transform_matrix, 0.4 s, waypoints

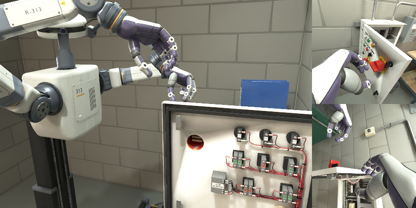R 540 -253 1520, 48 -16 -86, 54 83 15, 44, tips 15 17 124, 21 76 125, 4 77 125, -12 77 122, -27 79 109. L 546 -73 1395, 7 -70 -71, -99 3 -13, 24, tips 15 -27 124, 23 -66 125, 6 -66 125, -9 -40 66, -21 -39 59. Base. Camera 752 -840 1610, -34 90 -28, 94 34 -3
right matrix: -0.693 0.540 0.477 0.540 0.537 0.828 -0.158 -0.253 -0.481 0.147 -0.865 1.520; gripper: 0.044; thumb: 0.015 0.017 0.124; index: 0.021 0.076 0.125; middle: 0.004 0.077 0.125; ring: -0.012 0.077 0.122; little: -0.027 0.079 0.109
left matrix: -0.118 -0.990 0.072 0.546 -0.717 0.034 -0.697 -0.073 0.688 -0.134 -0.714 1.395; gripper: 0.024; thumb: 0.015 -0.027 0.124; index: 0.023 -0.066 0.125; middle: 0.006 -0.066 0.125; ring: -0.009 -0.040 0.066; little: -0.021 -0.039 0.059
base: 0.000 0.000 0.000

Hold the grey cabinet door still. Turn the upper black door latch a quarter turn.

right matrix: -0.733 0.133 0.667 0.646 0.129 0.990 -0.056 -0.220 -0.668 0.044 -0.743 1.462; gripper: 0.045; index: 0.021 0.077 0.125
left matrix: -0.181 -0.981 0.063 0.582 -0.432 0.021 -0.902 -0.119 0.883 -0.191 -0.428 1.359; gripper: 0.025; thumb: 0.015 -0.027 0.125; index: 0.023 -0.067 0.125; ring: -0.010 -0.040 0.066
